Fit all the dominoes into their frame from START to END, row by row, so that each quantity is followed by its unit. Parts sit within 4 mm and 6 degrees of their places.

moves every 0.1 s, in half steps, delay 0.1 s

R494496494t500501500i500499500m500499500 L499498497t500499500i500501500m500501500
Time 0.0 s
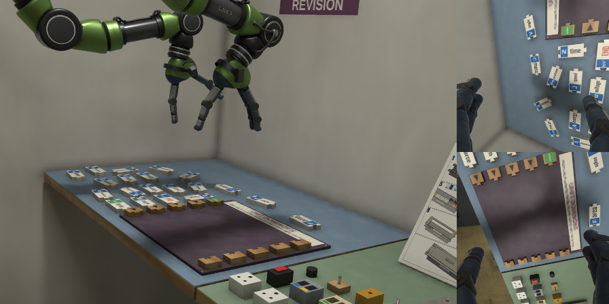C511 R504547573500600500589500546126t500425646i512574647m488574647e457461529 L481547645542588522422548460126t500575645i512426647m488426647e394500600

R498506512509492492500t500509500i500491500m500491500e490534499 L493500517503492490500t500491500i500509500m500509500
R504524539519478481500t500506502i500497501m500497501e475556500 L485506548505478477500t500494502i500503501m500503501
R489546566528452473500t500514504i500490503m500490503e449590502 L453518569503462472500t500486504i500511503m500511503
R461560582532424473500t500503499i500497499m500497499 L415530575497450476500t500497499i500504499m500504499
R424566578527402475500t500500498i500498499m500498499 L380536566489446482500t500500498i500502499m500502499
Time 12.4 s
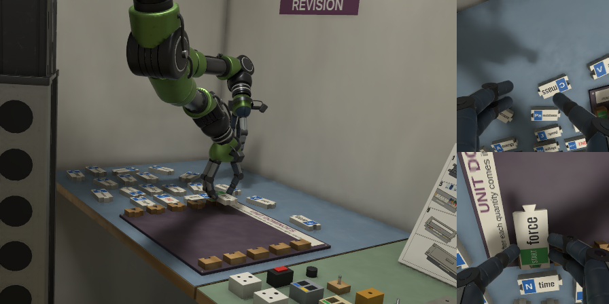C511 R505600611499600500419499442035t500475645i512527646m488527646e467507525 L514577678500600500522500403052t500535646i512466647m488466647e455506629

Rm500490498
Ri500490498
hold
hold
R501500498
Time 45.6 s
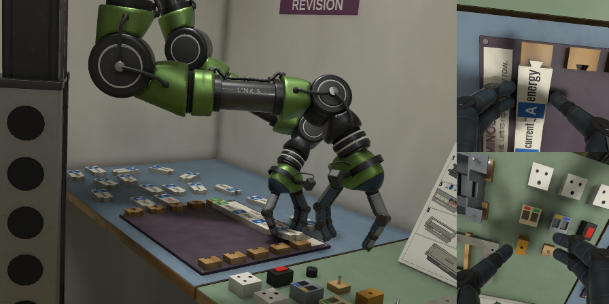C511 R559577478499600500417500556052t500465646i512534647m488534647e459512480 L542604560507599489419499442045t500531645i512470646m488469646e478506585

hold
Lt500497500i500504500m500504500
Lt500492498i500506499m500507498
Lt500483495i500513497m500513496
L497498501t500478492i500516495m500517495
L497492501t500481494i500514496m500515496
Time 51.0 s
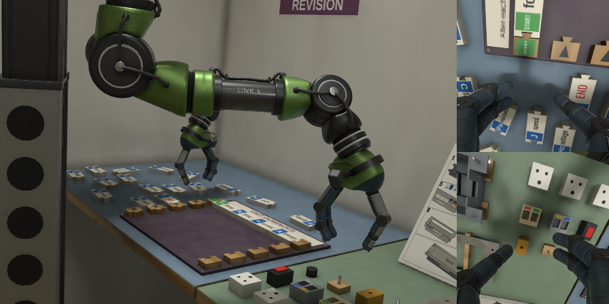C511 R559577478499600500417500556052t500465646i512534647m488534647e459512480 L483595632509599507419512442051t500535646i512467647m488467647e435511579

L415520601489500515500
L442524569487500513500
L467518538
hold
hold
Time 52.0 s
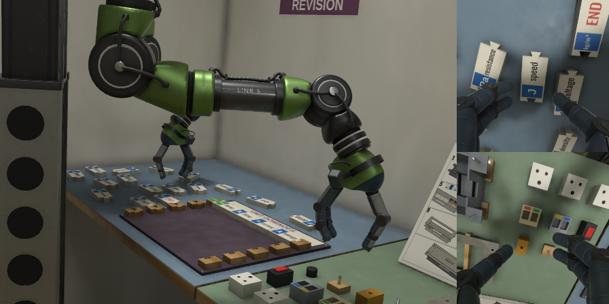C511 R559577478499600500417500556052t500465646i512534647m488534647e459512480 L467599652500600500419500442051t500535646i512467647m488467647e445512590

L498548499t500494499i500505499m500505499
L498532499t500486497i500512498m500512498
Lt500495500i500505500m500505500
Lt500502501i500499501m500499501
L499496497t500493498i500505499m500505499
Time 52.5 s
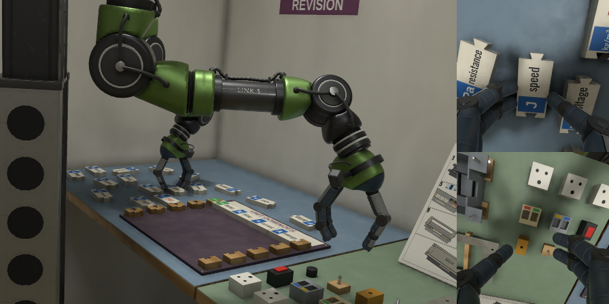C511 R559577478499600500417500556052t500465646i512534647m488534647e459512480 L467608652500600500419500441036t500526644i512473646m488473646e447512594

L499472496503500499500t500483495i500512497m500512497
L504446487505500497500t500479492i500516495m500516495
L521432454510500495500t500482494i500515496m500515496
L540434416513500492500m500516496
L557452384512500489500t500484495m500515496
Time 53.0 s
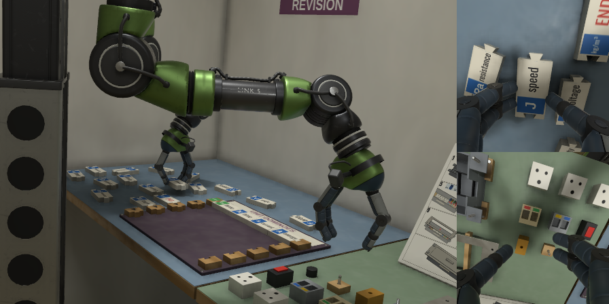C511 R559577478499600500417500556052t500465646i512534647m488534647e459512480 L468601649501600503419503441034t500524644i512473646m488473646e444512588

L566472368506500489500t500485495
L570488363499502491500t500486496i500514497m500514497
L572496361494502494500
L572504363491502495500
L568512367490500499500t500486496i500513497m500513497
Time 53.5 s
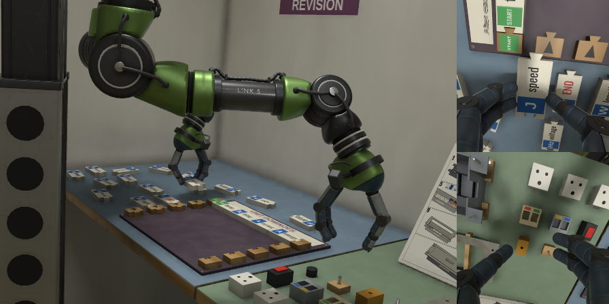C511 R559577478499600500417500556052t500465646i512534647m488534647e459512480 L482595623507599508419510442035t500525644i512473646m488473646e430510577

L553526393489500507500t500487497i500512497m500512497
L537538424487500515500i500511497m500511497
L522532459489500513500t500488497
Li500510497m500510497
L502506494t500489497
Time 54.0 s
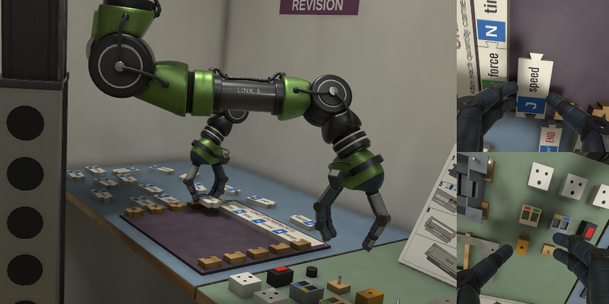C511 R559577478499600500417500556052t500465646i512534647m488534647e459512480 L493600603501600501418502442035t500525645i512473646m488473646e432511584

hold
Li500509498m500509498
hold
L498502499
L498506499
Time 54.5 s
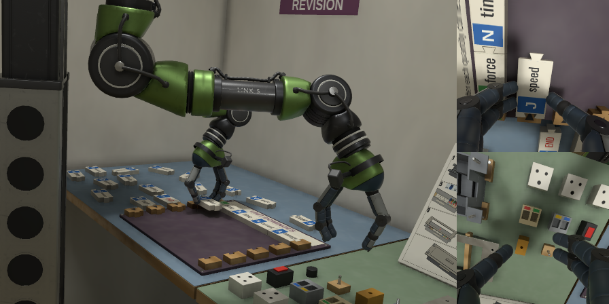C511 R559577478499600500417500556052t500465646i512534647m488534647e459512480 L493601602500600500419500442035t500525645i512473646m488473646e433511584

L498508499
L498510499
L498512499
L498516499
L498518499t500495499i500505499m500505499
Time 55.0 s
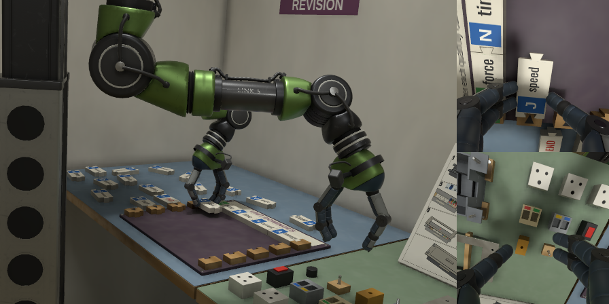C511 R559577478499600500417500556052t500465646i512534647m488534647e459512480 L493603602500600500419500442035t500525645i512473646m488473646e434512585

L498516499t500501500i500501500m500501500
L498512499t500502500i500499500m500499500
Lt500502500i500498500m500498500
Li500498500m500498500
hold
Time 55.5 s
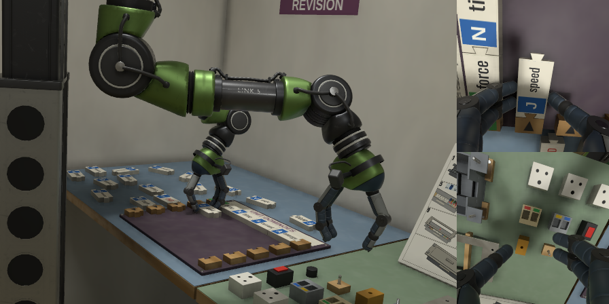C511 R559577478499600500417500556052t500465646i512534647m488534647e459512480 L493606602500600500418500442039t500528645i512472647m488472647e435512585

hold
L498478499
L497456503500496500500t500504500i500496500m500496500
L490438518502478492500t500506500i500495500m500495500
L481436538504456487500t500506500m500496500
L472454567506426489500
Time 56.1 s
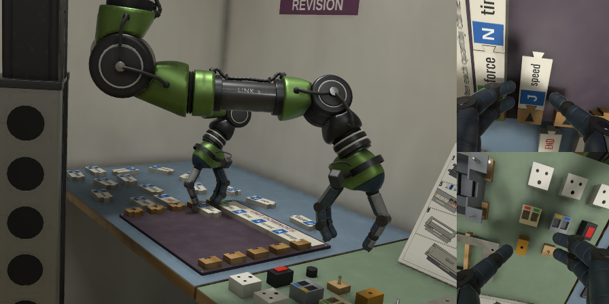C511 R559577478499600500417499556052t500465646i512534647m488534647e459512480 L493601603501600500421501439046t500531645i512468647m488468647e432511584

L465474588502402494500
L463490602498388499500
L461496607497382501500
L461500607495380503500
L461500607494380504500
